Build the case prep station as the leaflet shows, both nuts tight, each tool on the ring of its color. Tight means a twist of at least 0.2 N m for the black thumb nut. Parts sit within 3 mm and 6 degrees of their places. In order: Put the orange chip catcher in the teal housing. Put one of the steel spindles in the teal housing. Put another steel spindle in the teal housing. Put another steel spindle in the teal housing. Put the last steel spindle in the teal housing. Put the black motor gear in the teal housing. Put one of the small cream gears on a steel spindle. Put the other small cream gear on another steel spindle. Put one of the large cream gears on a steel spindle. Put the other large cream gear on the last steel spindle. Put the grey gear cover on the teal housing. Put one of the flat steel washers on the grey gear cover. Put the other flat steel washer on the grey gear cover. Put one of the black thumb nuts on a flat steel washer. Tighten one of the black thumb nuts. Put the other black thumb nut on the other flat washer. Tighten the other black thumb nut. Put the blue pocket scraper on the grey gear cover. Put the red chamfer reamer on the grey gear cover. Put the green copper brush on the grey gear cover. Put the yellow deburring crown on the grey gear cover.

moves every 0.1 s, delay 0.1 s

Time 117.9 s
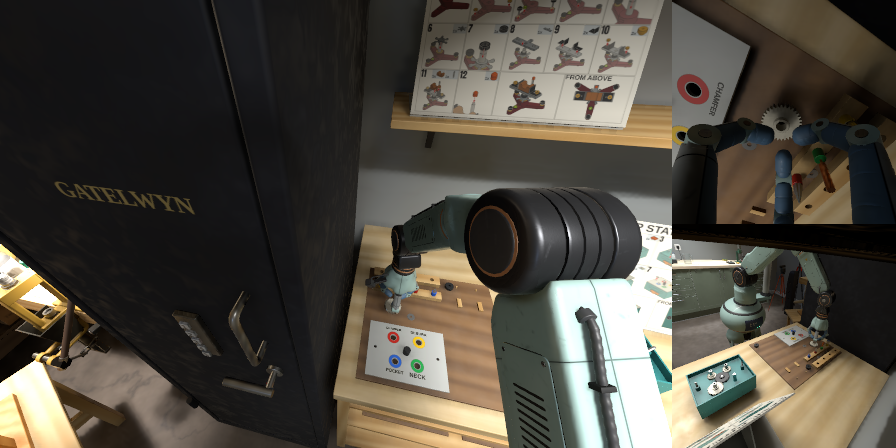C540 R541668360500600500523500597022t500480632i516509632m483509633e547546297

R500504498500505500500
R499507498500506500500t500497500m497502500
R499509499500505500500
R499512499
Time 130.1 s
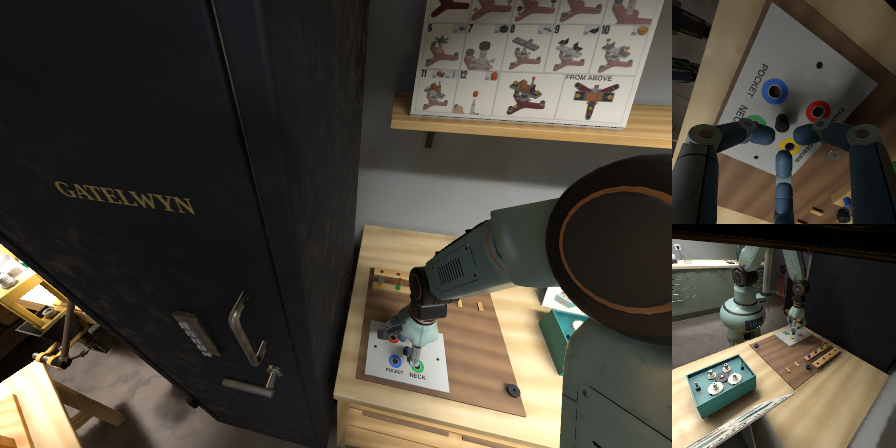C540 R543664325500600500517500598022t500481632i516510632m483510632e549528278

R499511498
R499515499
R500516500
R500515500
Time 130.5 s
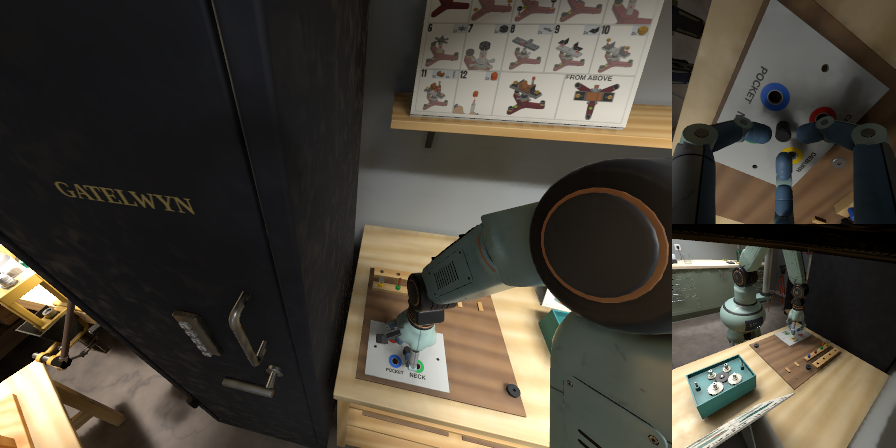C540 R543669324500600500517500598029t500478632i520511632m481511632e549530281

R500512500
R500506500
hold
hold
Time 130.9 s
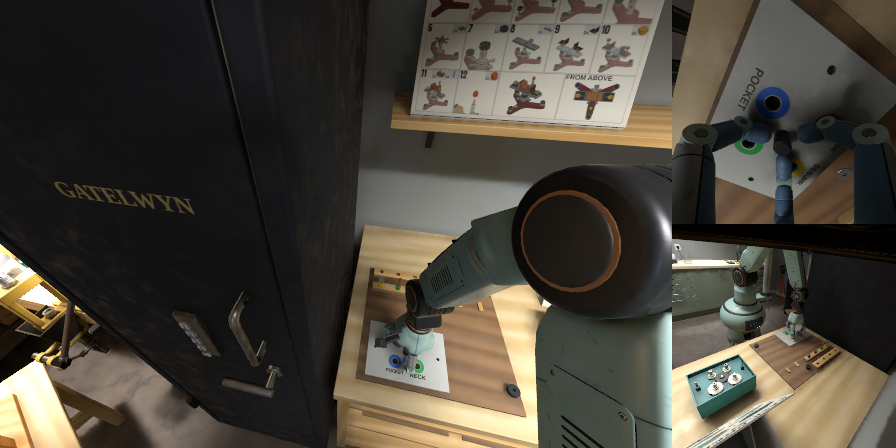C540 R543673324500600500517500598029t500477632i520512632m481511632e549533284

Rt500506500i496498500m504498500
hold
Rm504497500
Rt500504500i496498500m504497500
Rt500503500i496498500m504497500
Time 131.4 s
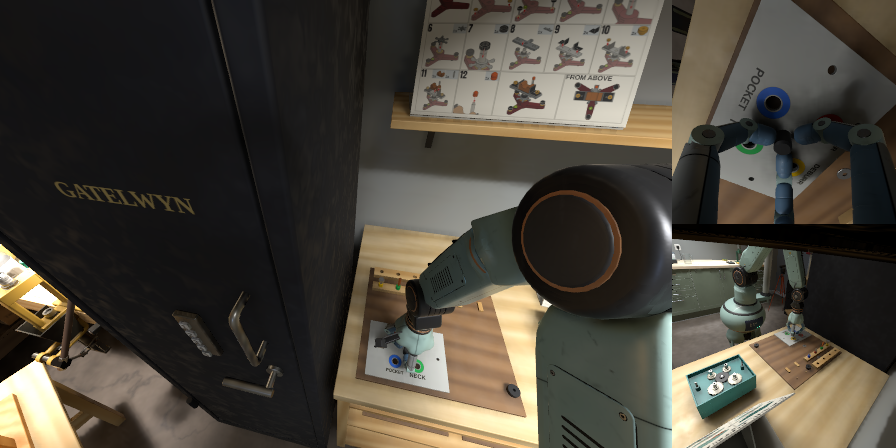C540 R543673324500600500517500598021t500483632i517510632m484510632e549533284

Rt500498500i496498500m504498500
Ri496497500m501500500
Rt500500499i500499500
Rt500506497i494497496m507496495
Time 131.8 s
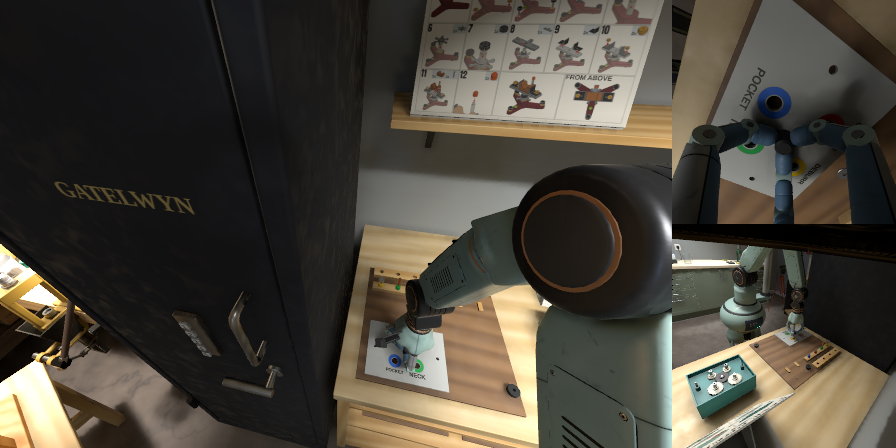C540 R543673324500600500517500598016t500482633i514508633m487508633e549533284

Rt500511494i489494491m513493490
Rt500509495m512493491
R500500500i490495493m510494493
Rt500507496
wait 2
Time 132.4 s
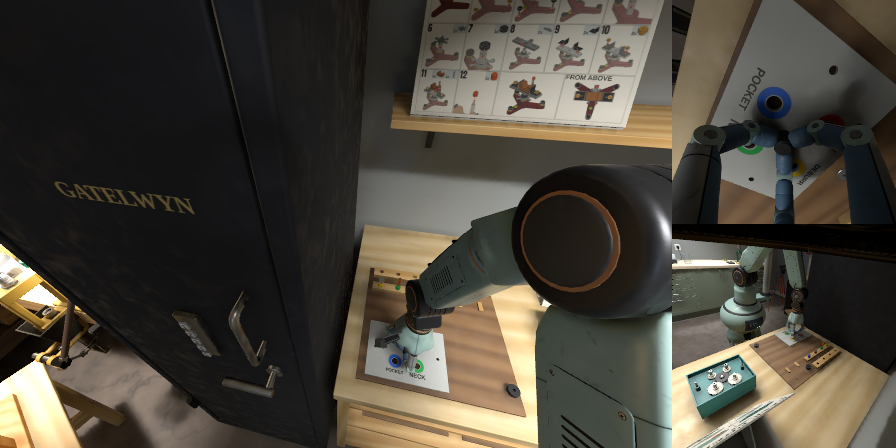C540 R543673324500600500517500598012t500485632i512507632m488507632e549533285

R500493500
R500487500
R500484500t500508495i489493492m512493491
R501482500i490494493m511493492
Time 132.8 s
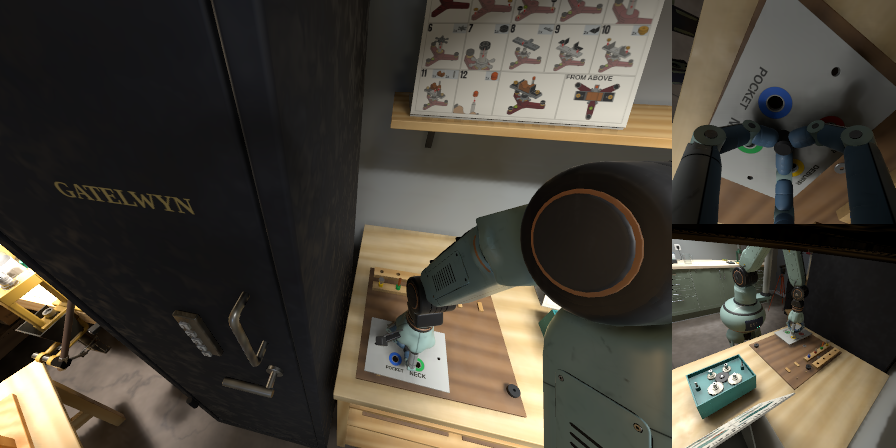C540 R543670324500600500517500598012t500485632i512507631m488507632e549532282

R504481501t500509494i489493491m513493490
R509481502t500510493i487492490m514492489
R519482504t500511493m515491488
R529483506
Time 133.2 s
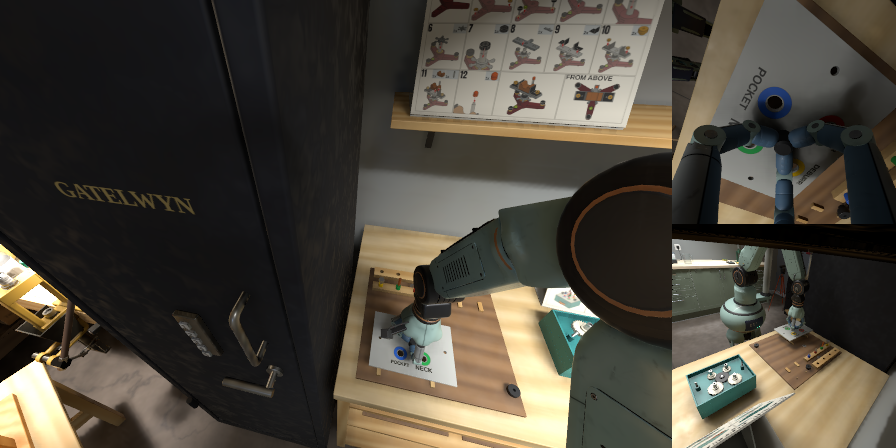C540 R546662325500600500517500598012t500485631i512507632m488507632e550527277

R539484508
R544485508
R548486509500501499500
R550487510
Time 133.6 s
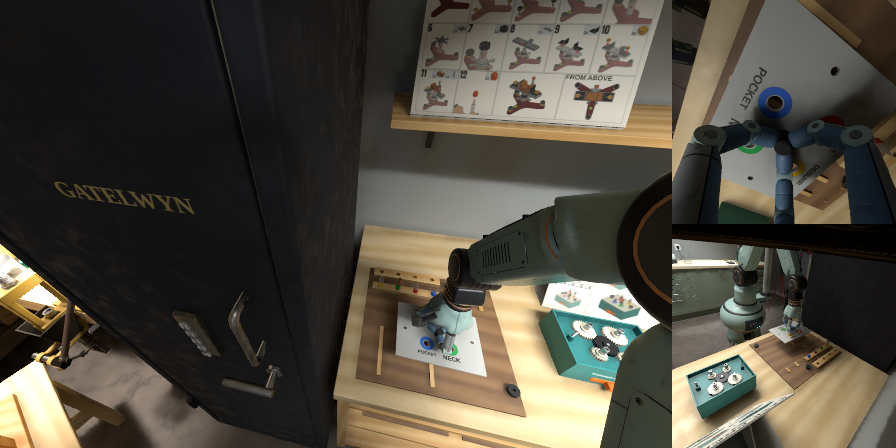C540 R563655328499600500518500598012t500485632i512507632m488507632e557526273

R551488510
R552488509
R553488507
R552489505
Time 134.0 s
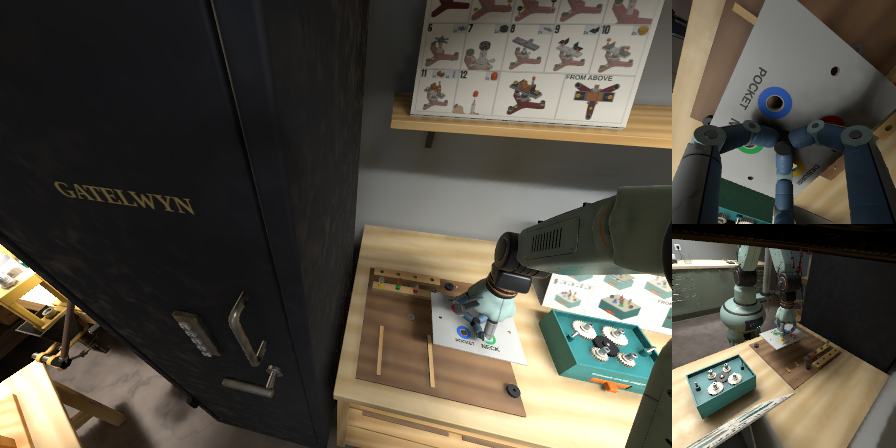C540 R589649333500600500518500598012t500485632i512507632m488507632e567527273

R552489503
R552488501
R553488499
R553488497
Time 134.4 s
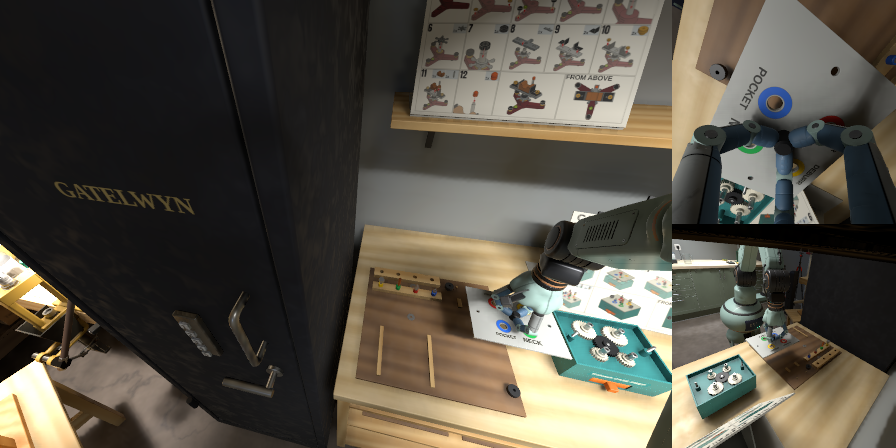C540 R609645334500600500518500598012t500485632i512507632m488507632e574529274

R552489495
R552489493500501499500
R552489491
R551489490
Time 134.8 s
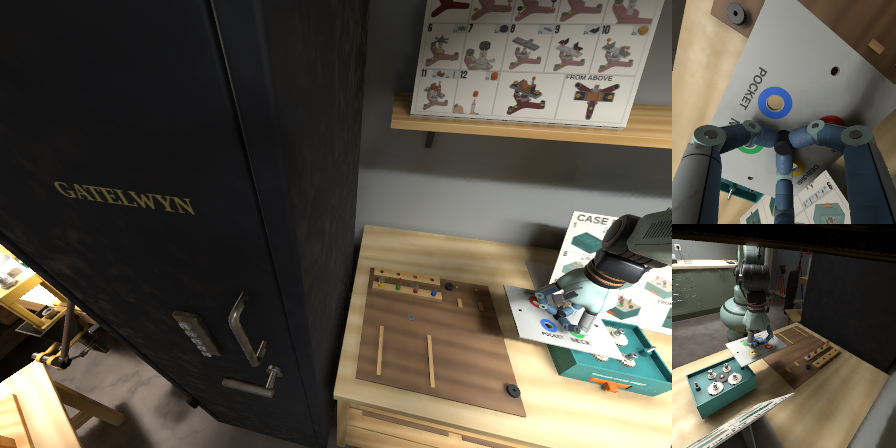C540 R634640331500600500519500598012t500485632i512507632m488507632e586533274

R552491489
R551495489
R551501490
R546509491
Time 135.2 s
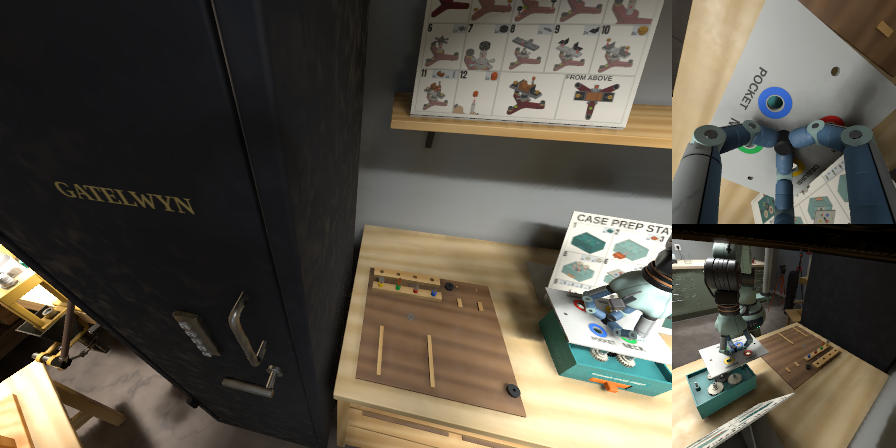C540 R657638327500600500519500598012t500485632i512507632m488507632e598540274

R531519494
R515525497
R505524499
R501519499
